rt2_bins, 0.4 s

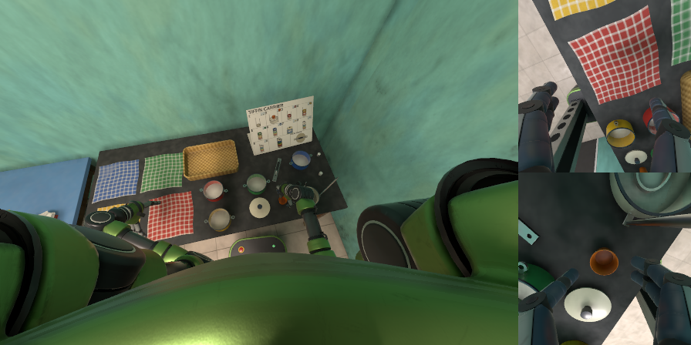R 367 -175 69, 0 0 -100, -84 -55 0, 74, tips 0 -46 146, 12 45 147, -12 45 147. L 298 472 204, 0 0 -100, 94 -35 0, 126, tips 0 75 145, 12 -74 147, -12 -74 147. Base. Camera 93 -6 1002, 43 -5 -90, -11 -99 0

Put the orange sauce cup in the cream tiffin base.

0 128 128 125 128 128 128 117 128 131 128 128 124 128 128 124 128 128 128 128 128 128 128 0 128 128 128 128 128 128 128 128 128 128 128 128
